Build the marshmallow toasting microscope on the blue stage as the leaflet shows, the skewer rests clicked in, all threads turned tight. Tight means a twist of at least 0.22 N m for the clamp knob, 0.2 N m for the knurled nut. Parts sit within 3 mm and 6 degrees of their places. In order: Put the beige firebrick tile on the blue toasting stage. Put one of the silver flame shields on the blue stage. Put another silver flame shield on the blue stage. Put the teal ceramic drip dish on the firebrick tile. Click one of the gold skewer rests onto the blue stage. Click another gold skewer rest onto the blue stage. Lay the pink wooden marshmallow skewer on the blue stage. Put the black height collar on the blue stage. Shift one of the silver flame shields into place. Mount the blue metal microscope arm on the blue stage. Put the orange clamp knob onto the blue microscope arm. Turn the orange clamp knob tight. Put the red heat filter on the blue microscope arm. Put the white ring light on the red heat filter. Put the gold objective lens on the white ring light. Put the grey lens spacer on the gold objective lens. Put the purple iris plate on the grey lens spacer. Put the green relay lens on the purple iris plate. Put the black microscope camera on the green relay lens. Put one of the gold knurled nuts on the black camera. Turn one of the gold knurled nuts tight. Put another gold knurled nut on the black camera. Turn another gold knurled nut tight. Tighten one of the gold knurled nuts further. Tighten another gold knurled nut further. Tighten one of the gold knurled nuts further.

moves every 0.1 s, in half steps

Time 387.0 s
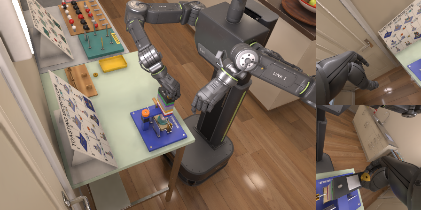C549 R527697432499600501588501453019t513523604i521554605m506554605r492534553l482533548e488651512 L547654381500600500584500554033t513492605i512430605m505463562r491466556l482467550e637636384

R500498504500628500500r500500498
R500498504498632499500r500500498l500500498
R501498503497630498500i498491497m500491497r500500498l501501498e571340511
R501498506497626498500e586352491
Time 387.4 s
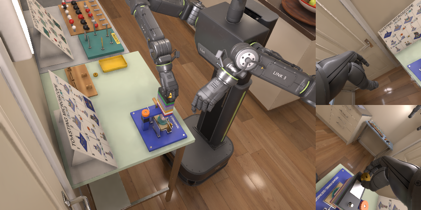C549 R527697432499600502536502407018t513523604i521554605m505554605r492534551l482534546e492632519 L547654382500600500584500554033t513492605i512430605m505463562r491466556l482467550e637636384

R501498506497624498500m500492498r500500498l500500498e581388473
R501498506498626499500e558442461
R500498504497630501500
R500498504496634502500m500491497r500501499l500501499
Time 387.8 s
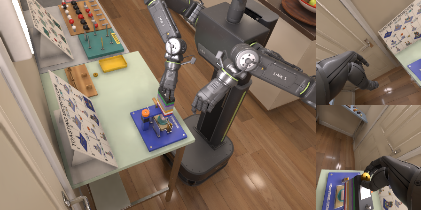C549 R527697432501600502469502405018t513523604i521554605m505554606r492534549l482534544e502618514 L547654381500600500584500554033t513492605i512430605m505463562r491466556l482468550e637636384

R501498503498638503500
R501498503500638504500
R501498503501638503500e557518406
R502498504501616503500i498492498m500493497r499501499
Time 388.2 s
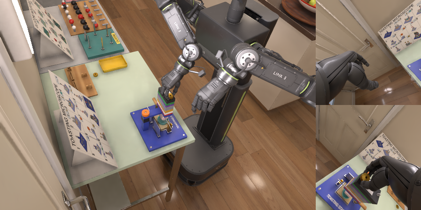C549 R527697432501600500413501452018t513522605i520554605m505553606r492535548l482535543e513616501 L547654382500600500584500554033t513492605i512430605m505463562r491466556l482467550e637636384

R502498504501576503500
hold
hold
hold
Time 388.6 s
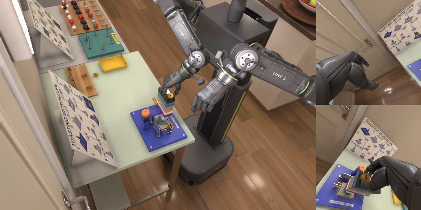C549 R527697432500600500402500482018t513522605i520554605m505553606r491535547l482535543e516618495 L547654381500600500584500554033t513492605i512430605m505463562r491466556l482468550e637636384

hold
hold
Rt501508498i499496499m500497499
R501498503500492500500t500499500i500499500m500499500e486510503
R501498503498456499500i500501500m500501500e477498526
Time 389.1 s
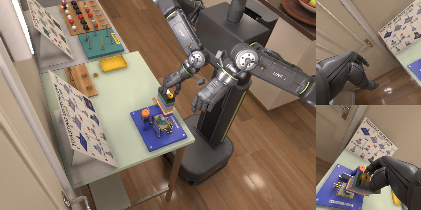C549 R527696432500600501402500480021t513521605i520555606m505554606r491535547l482535543e516619495 L547654381500600500584500554033t513492605i512430605m505463562r491466556l482467550e637636384

R501498503498416499500t500498500i500502500m500501500e463490552
R502500504498384499500t500498500i500502500m500502500
R501498506500370500500t500498500i500503500m500503500e431508584
R501500506500364500500t500496500i500505500m500506499r500500501l500500501
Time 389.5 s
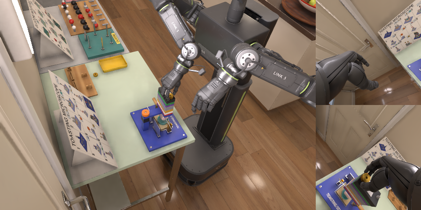C549 R527697432500600501430501429026t513519605i520557606m505557606r491535547l482535543e508618504 L547654382500600500584500554033t513492605i512430605m505463562r491466556l482467550e637636384

R500500504500362500500t500499500r500499505l501498503e423536584
R500498504498362499500l500498505
R500498504497362498500m500501500r500499503l500499502
R501496503497364498500r500500502l500500501
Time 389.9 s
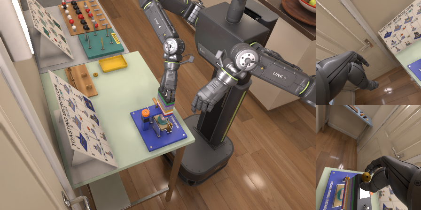C549 R528697432500600503498503400031t513518605i520561606m505561605r491534552l482533547e497624516 L547654381500600500584500554033t513492605i512430605m505463562r491466556l482468550e637636384

R498496499495366497500l501500501
R498496499495366497500m500499500r500500502l501500503
R497498501496364495500l501499502
R499498502498362496500r500500502l500500502e483618452
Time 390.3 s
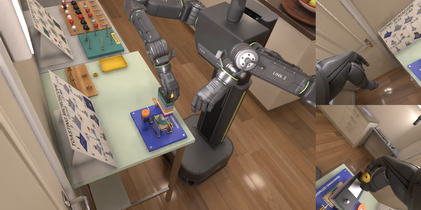C549 R527697432498600501565502424030t513518605i520561606m505561605r491534554l482532549e488643518 L547654381500600500584500554033t513492605i512430605m505463562r491466556l482467550e637636384

R502498504499364494500e507582429
R505498503499398494500
R505498503499438494500
hold
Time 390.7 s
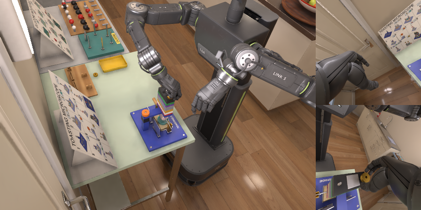C549 R527697431500600500594500467030t513518605i520561606m505560605r491534555l482533550e488653509 L547654381500600500584500554033t513492605i512430605m505463562r491466556l482467550e637636384

hold
hold
hold
Rt500503500i500497500m500498500
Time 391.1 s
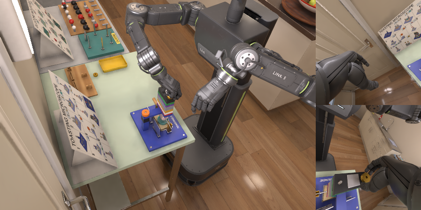C549 R527697432500600500595500469030t513518605i520561606m505560605r491534555l482533550e489654509 L547654382500600500584500554033t513492605i512430605m505463562r491466556l482467550e637636384

Rt500506500i500494500m500495500
R500500504500502500500i500494500
Rt500505500i500494500m500495500
Rt499500500i500498500m500495500
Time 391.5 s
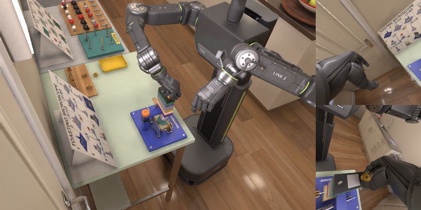C549 R527697432500600500595500468021t513522605i520556606m505556606r491534555l482533550e489654509 L547654381500600500584500554033t513492605i512430605m505463562r491466556l482467550e637636384

R502500504500510500500t500503499i499497499m500499499
R501500503501544503500t501509497i499494498m500497498r500500499l500500499e492478528
R500500504501584503500t502515495i499492497m500495497r500500497l501500498
R500498504499614502500t502516496m500494498e496420563
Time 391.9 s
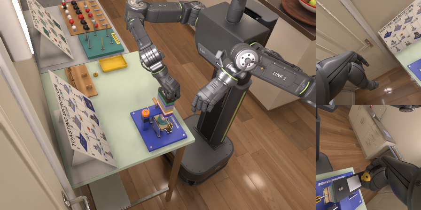C549 R527697432499600501583502444019t512524604i521555605m505555605r491534554l482533549e488651512 L547654381500600500584500554033t513492605i512430605m505463562r491466556l482468550e637636384

R500498504497628501500i498492498l501500498
R501498503497630498500t502514496i498491498m500493498r500500498l501500498e541358536
R502498504497628498500r500500498
R501498506497626498500r500500498l500500498e584358487
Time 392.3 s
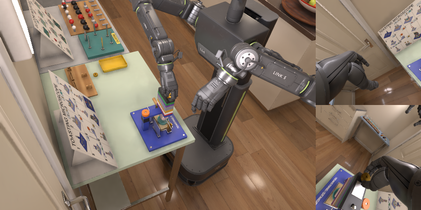C549 R527697432499600501527502404018t513523604i520555606m505554605r492534551l483533547e492631519 L547654382500600500584500554033t513492605i512430605m505463562r491466556l482467550e637636384

R501498506498624499500e576398472
R500498504497628501500r500500498l500500498e554450459
R500498504497632501500
R501498503496636502500
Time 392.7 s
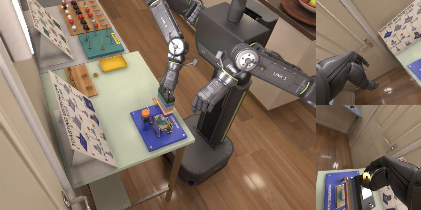C549 R527697432501600502459502409018t513524604i520555606m505555605r492534549l482533545e503618513 L547654381500600500584500554033t513492605i512430605m505463562r491466556l482467550e637636384

R501498503496638502500r500501498l500501499
R501498503498638503500
R501498503498638503500e556518408
R501498503501612503500
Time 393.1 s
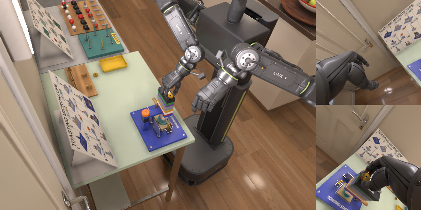C549 R527697432501600500408500461019t513523604i520554606m505554605r492535548l482534544e513616500 L547654381500600500584500554033t513492605i512430605m505463562r491466556l482468550e637636384

R501498503501570503500
R500498504
hold
R501498506500504500500
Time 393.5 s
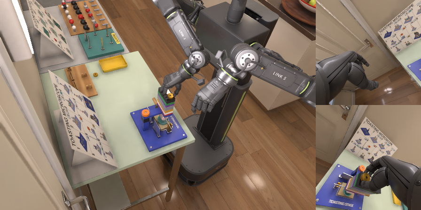C549 R527697432500600500402500482019t513523604i520554606m505554605r492535548l482534544e516619495 L547654381500600500584500554033t513492605i512430605m505463562r491466556l482467550e637636384

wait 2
Rt502515496i499493498m500495498r500501499l500501499
R501498503t501507498i499497499m500498499
R501498503500492500500t500499500i499500500m499500500r500499500l500500501
R501498503500456500500i500501500m500501500r500499501l500499501e481496523
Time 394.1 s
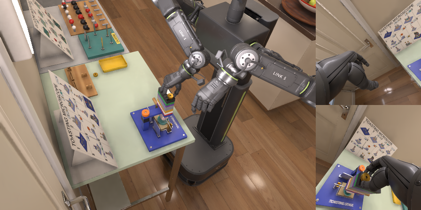C549 R527697432500600500402500482020t513522604i520555606m505555605r492535547l482535543e516619494 L547654381500600500584500554033t513492605i512430605m505463562r491466556l482467550e637636384

R501498503500416500500t500498500i500501500m500501500e465488551
R501498503501384498500t500498500i500502500m501502500
R501498506501370498500t500497500i500503500m500503500e430506586
R501500506499364497500t500496500i500504500m500504500
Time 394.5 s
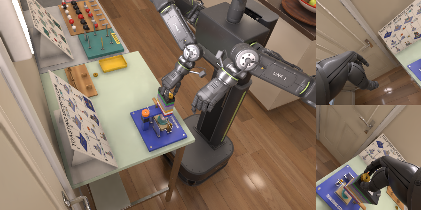C549 R527697431500600501424501435025t513519604i520557606m505557605r492534548l482534544e508618504 L547654382500600500584500554033t513492605i512430605m505463562r491466556l482467550e637636384

R501500506498362499500t500498500i500504500r500500502l501500501e424534587
R501500506498362499500m500502500r500499503l501499502
R501498503497362498500t500501500r500499503l501499504
R499496502497364498500r500500505
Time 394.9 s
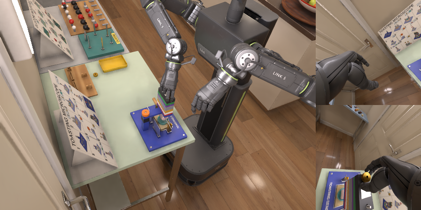C549 R528697432499600503489503401031t513517604i520561606m505560605r492534551l482533546e497624516 L547654382500600500584500554033t513492605i512430605m505463562r491466556l482467550e637636384

R498496499495366497500r500501503l500500503
R497496501495366497500r500501503l500500502
R497498501498364496500r500500502
R499498502499362494500l500500501e484618447
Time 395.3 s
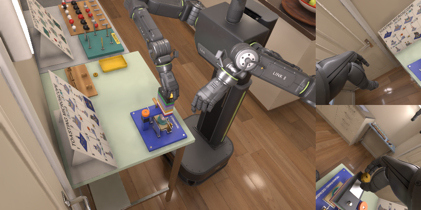C549 R527697432497600502557503418030t513518604i520561606m505560605r492534555l482533549e488642518 L547654382500600500584500554033t513492605i512430605m505463562r491466556l482467550e637636384

R502498504499364494500e505584432
R505498503497396493500
R505498503499438494500
hold
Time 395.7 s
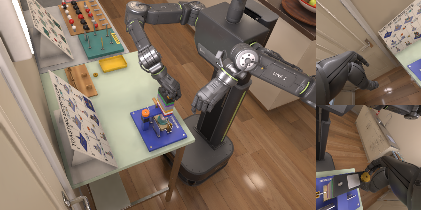C549 R527697432499600500594501465030t513518604i520561606m505560605r492534556l482533550e488653509 L547654381500600500584500554033t513492605i512430605m505463562r491466556l482468550e637636384

hold
hold
hold
Rt500502500i500496500m500498500
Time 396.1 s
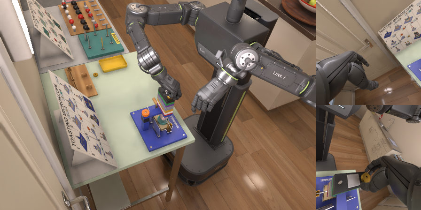C549 R527697432500600500595500469030t513518604i520561606m505560605r492534556l482533550e489654508 L547654382500600500584500554033t513492605i512430605m505463562r491466556l482467550e637636384

Rt500505500i500493500m500495500
R501498503500502500500i500493499
Rt500505500i500493499m500495500
R500500504t499500500i500498500m500495500
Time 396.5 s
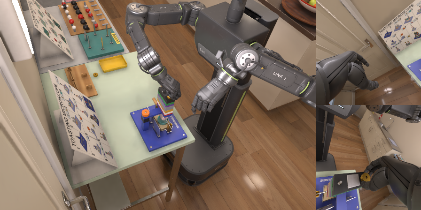C549 R527697432500600501595500468021t513522605i520555606m505555606r492534556l482533550e489654508 L547654381500600500584500554033t513492605i512430605m505463562r491466556l482467550e637636384

R500500504500510500500t500501500m500499500
R500500504500544500500t500507498i499496498m500498498r500500499e492478528
R500500504499584502500t501512497i499493498m500496498r500500497l500500498
R500498504499614502500t502516495i499492497m500493497l501500498e496420563
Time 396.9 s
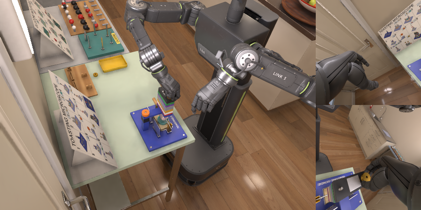C549 R527697432499600501583502444019t512523604i521555605m505555605r492534554l482533549e488651512 L547654381500600500584500554033t513492605i512430605m505463562r491466556l482467550e637636384

R500498504497628501500t502514496
R501498503497630498500i498491497r500500498l501501498e543358534
R502498504497628498500r500500498
R501498506497626498500i498491498r500500498l500500498e586354488
